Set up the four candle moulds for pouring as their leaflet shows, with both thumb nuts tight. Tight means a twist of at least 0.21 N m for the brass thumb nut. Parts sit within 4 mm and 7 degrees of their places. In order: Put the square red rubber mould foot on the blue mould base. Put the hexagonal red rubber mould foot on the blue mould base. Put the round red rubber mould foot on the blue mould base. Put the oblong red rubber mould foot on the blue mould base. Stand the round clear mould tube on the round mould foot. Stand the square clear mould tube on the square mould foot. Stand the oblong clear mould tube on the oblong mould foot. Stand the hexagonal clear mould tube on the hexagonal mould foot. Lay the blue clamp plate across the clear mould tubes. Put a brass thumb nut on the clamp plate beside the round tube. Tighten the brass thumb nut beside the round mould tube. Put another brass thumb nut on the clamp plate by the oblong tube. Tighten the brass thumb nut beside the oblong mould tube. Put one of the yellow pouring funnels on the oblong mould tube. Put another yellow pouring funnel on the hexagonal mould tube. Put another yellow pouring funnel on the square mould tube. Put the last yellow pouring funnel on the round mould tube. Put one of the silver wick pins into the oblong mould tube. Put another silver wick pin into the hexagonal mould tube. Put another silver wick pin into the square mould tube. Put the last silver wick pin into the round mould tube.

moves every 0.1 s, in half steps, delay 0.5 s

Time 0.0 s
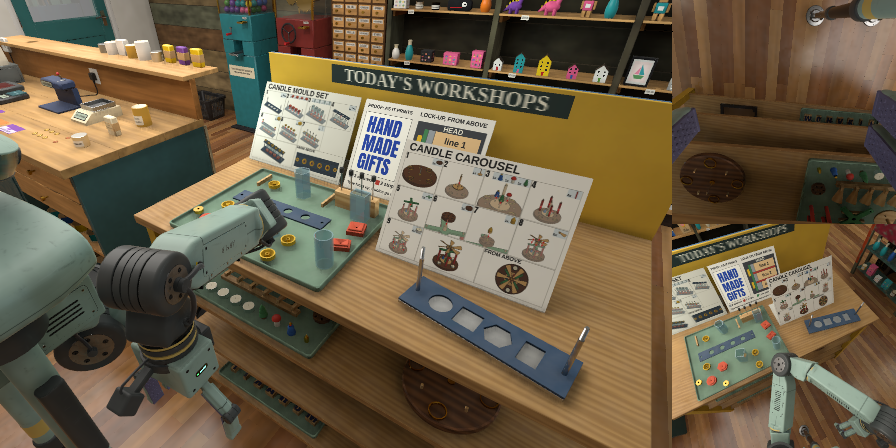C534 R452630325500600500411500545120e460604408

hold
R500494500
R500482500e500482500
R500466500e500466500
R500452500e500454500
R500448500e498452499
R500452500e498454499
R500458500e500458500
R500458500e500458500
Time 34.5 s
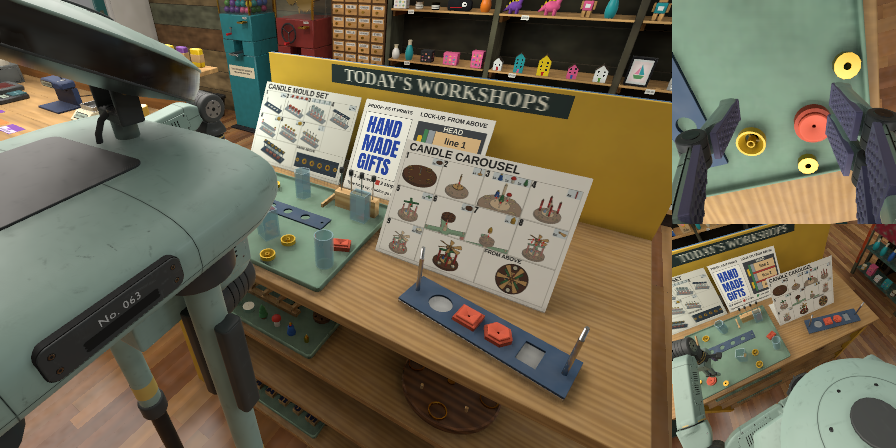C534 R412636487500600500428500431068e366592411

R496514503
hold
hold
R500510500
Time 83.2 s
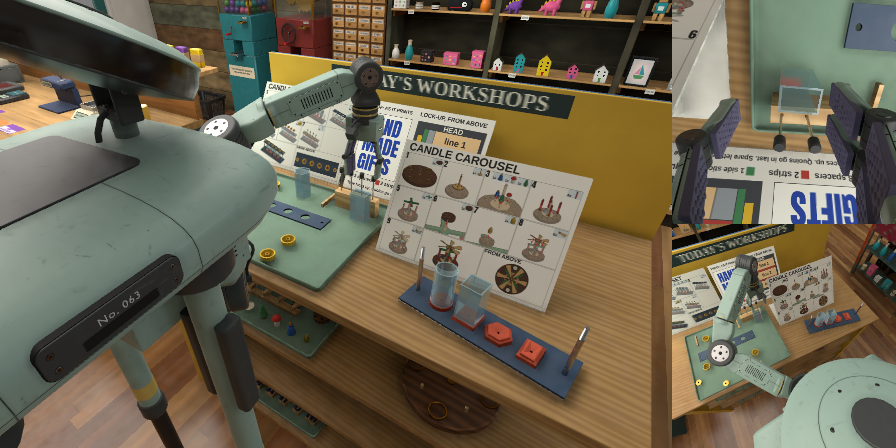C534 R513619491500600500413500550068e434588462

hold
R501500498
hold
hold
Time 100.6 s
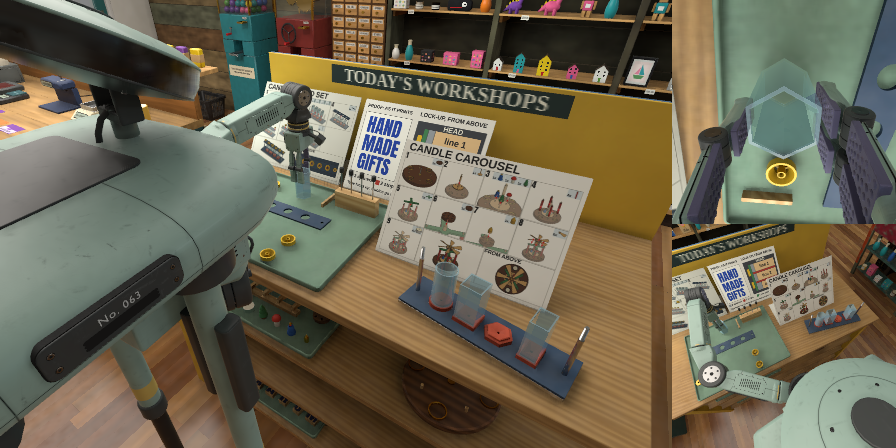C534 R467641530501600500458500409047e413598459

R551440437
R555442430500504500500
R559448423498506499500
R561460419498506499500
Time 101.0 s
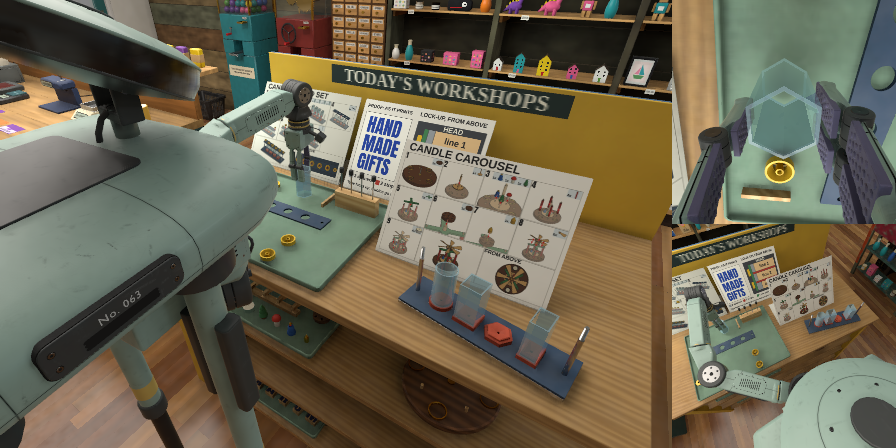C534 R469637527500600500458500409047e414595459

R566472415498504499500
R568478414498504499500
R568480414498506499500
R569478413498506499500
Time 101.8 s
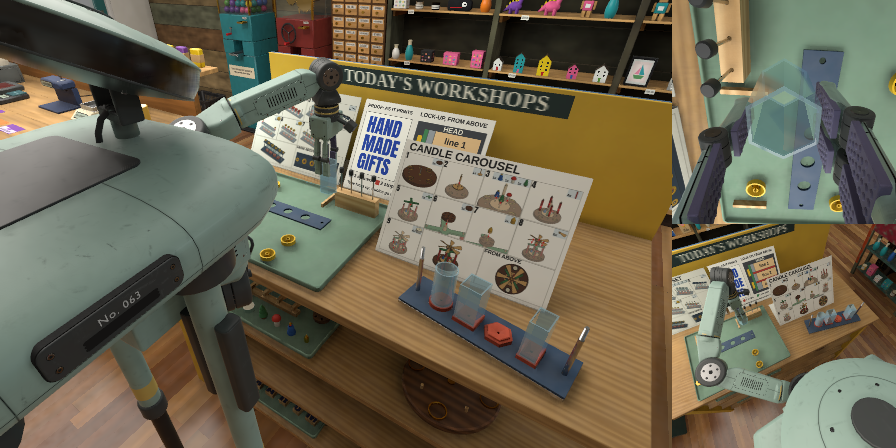C534 R494618496500600501452501412047e418583456

R568480414498506499500
R566480415
R568478412500504500500
R568478412500506500500e570486498
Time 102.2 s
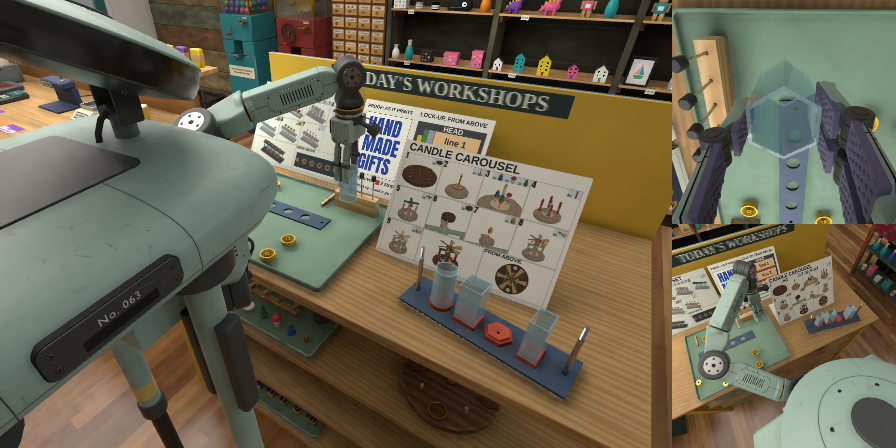C534 R508614477500600501448500414047e425578456

R568480414498506499500e578502504
R568480414498506499500e580496496
R567480413500506500500
R567480413500506500500e582492484
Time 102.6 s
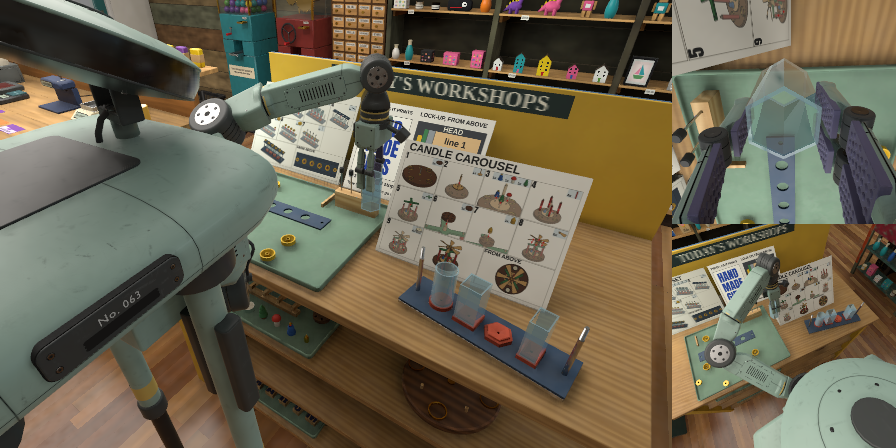C534 R522609459500600501445500416047e438573455

R567486413498506499500e589508488
R569494413498506499500e589504481
R569500413e581494470
R568502412501504498500
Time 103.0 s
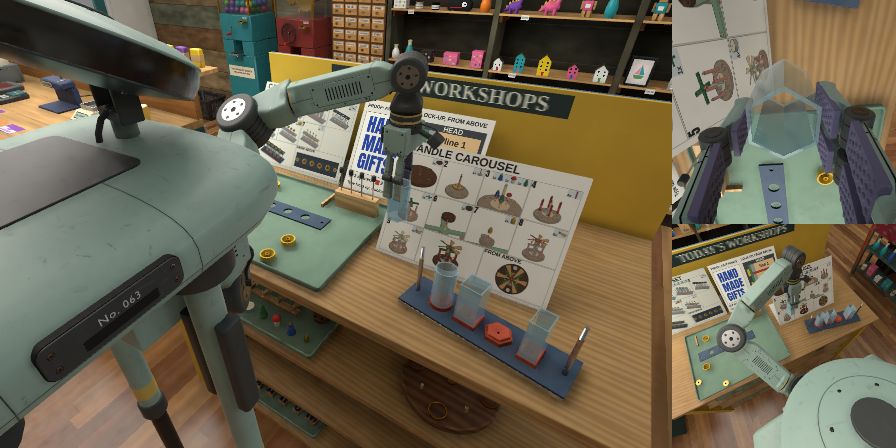C534 R537605440499600500442500419047e454571454

R568510412501506498500e586510465
R566516415499506497500e588526469
R568520414498506499500e587522459
R568522412500506500500e579512448
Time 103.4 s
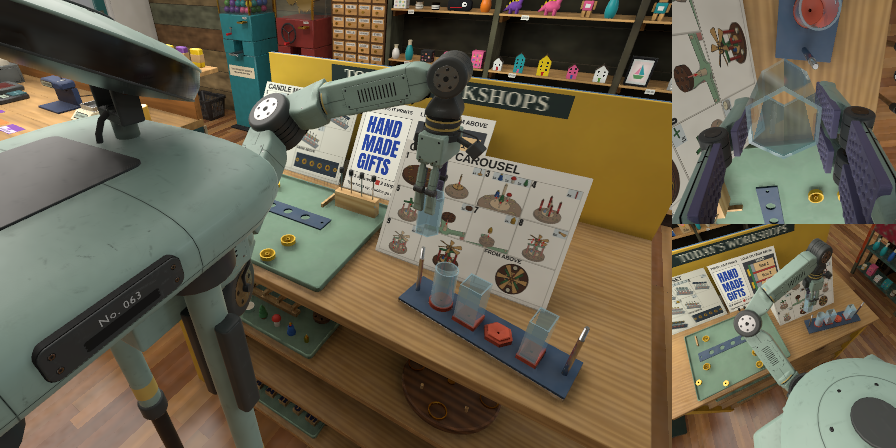C534 R551603422499600500438499421047e473571449

R563530416501506498500
R557542426
R540564453499502497500
R520582477
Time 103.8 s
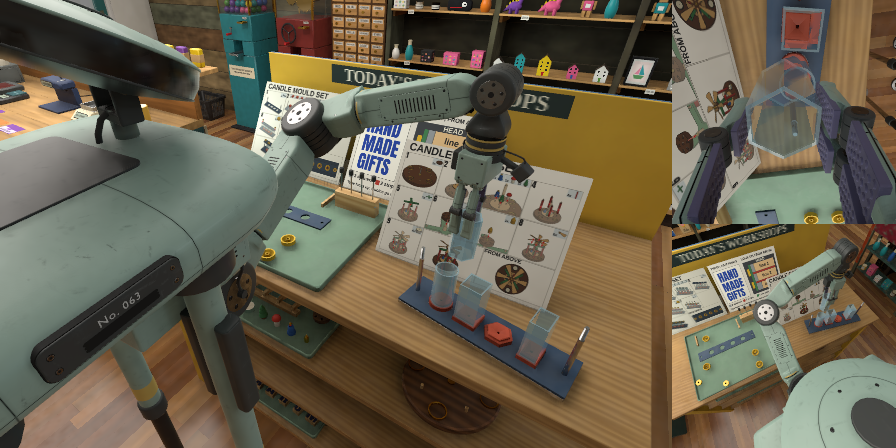C534 R566605403499600500435500424047e492574441

R506580494498502499500
R503564499
R500546500
R500530500
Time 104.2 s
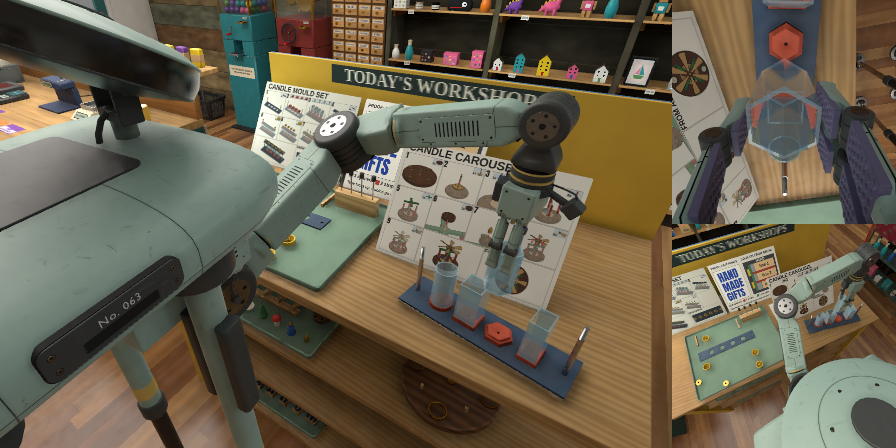C534 R578613386499600501433500426047e505577431

R500514500
hold
hold
hold
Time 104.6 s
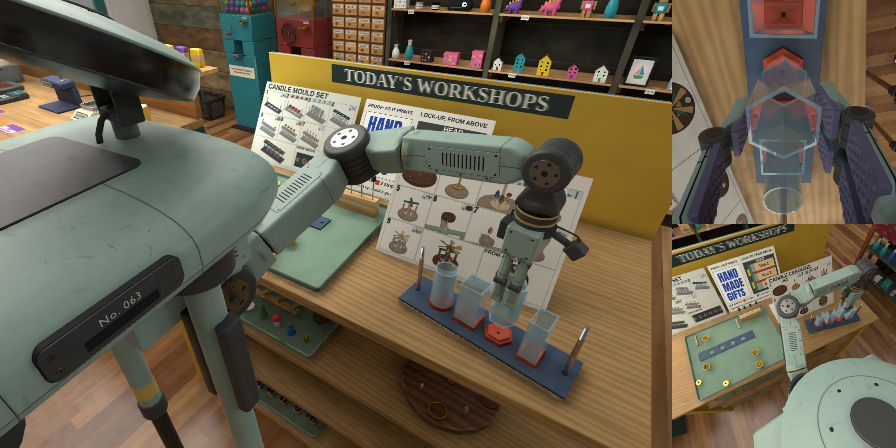C534 R580628385500600500432500426047e506584435

R500500500501500498500
R500504500
R500508500501500498500
R499510502
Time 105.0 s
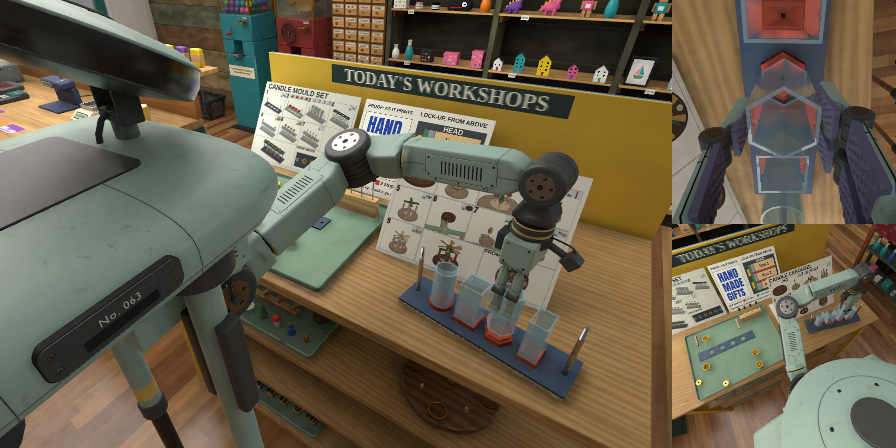C534 R580631384500600500432500426047e507584435

R499512502
R500512500
R500510500
R500510500
R500510500
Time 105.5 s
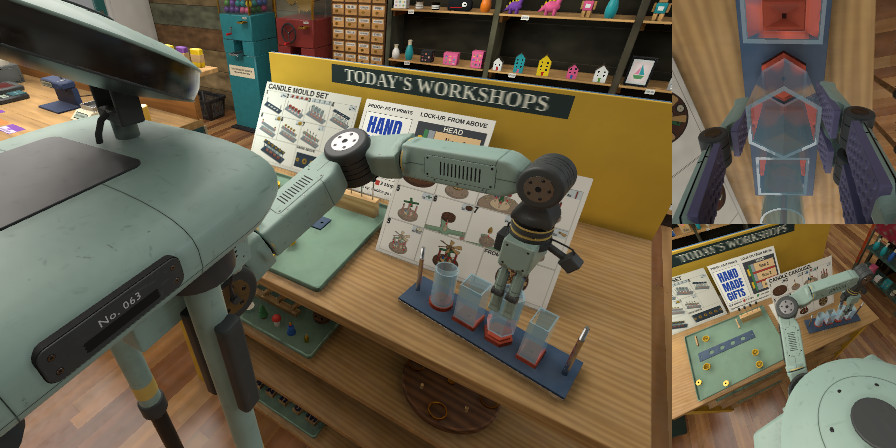C534 R580632384501600501432501427047e506585436

R500508500
R500506500
R500504500
R500504500
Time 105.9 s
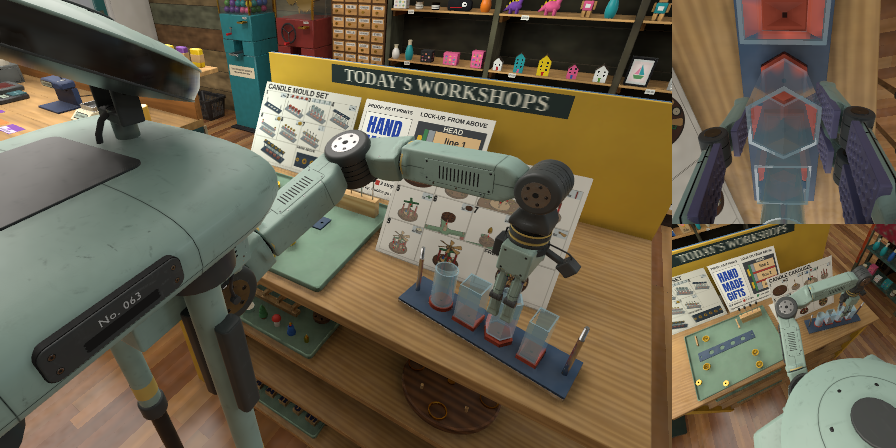C534 R580635385501600500432501427047e506586436

R500504500
hold
R500498500
hold
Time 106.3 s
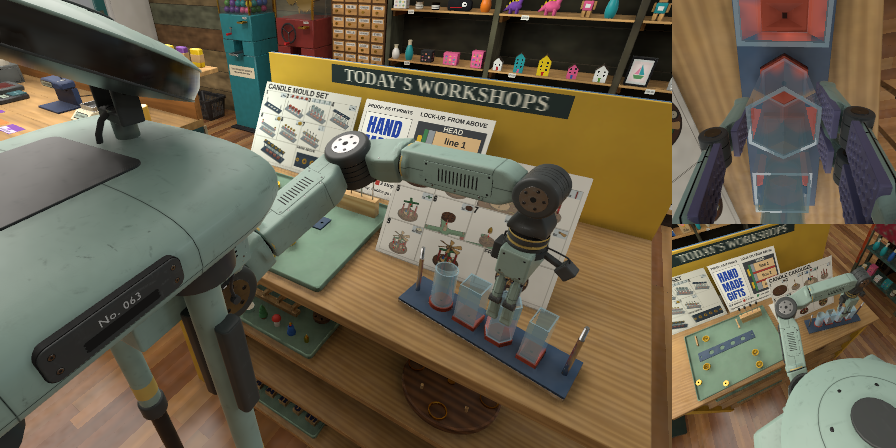C534 R580636385501600500432501426047e506586436

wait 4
R500498500500500500521
hold
hold
hold
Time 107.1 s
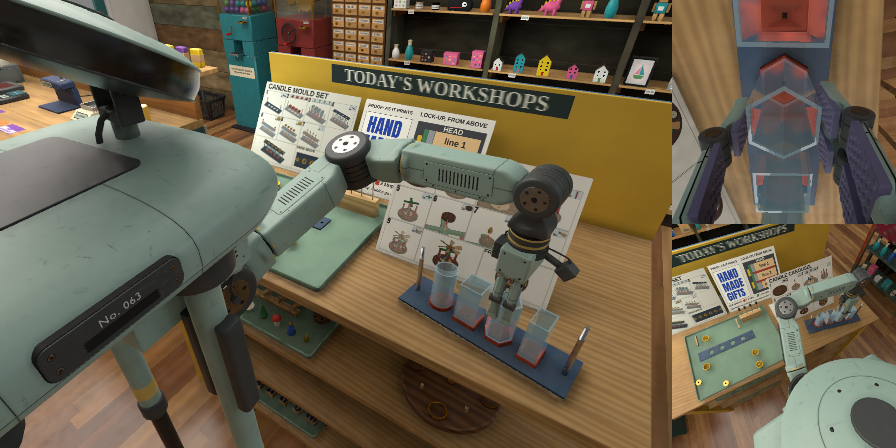C534 R580636384501600500432501426047e506586436

hold
hold
hold
hold
R500482500499500502506
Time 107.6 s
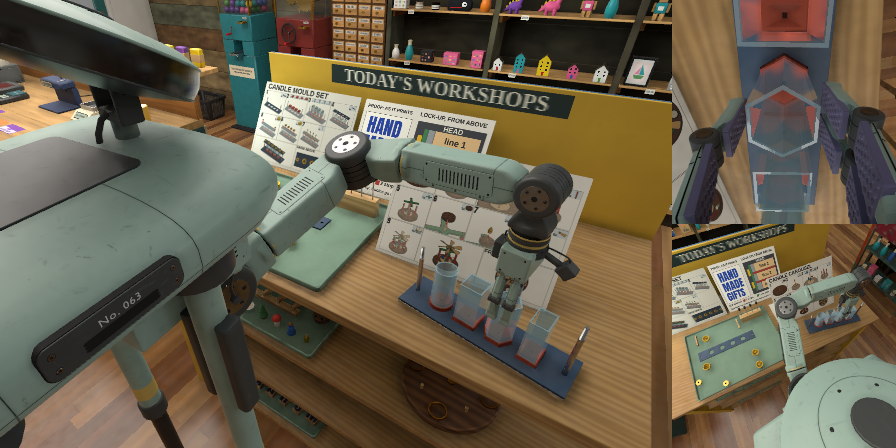C534 R580636384501600500432501426064e506586436

R496462503
R482446515
R465444533500498500500
R445458554
R426474571499496502500
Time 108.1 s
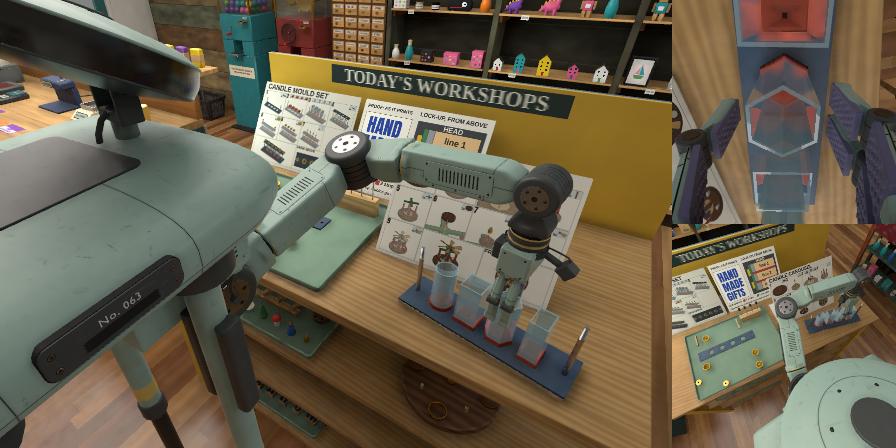C534 R580635385500600500432500426068e506586436

R419484581
R417488580501496503500
R417490580502496501500
R418490578500496500500
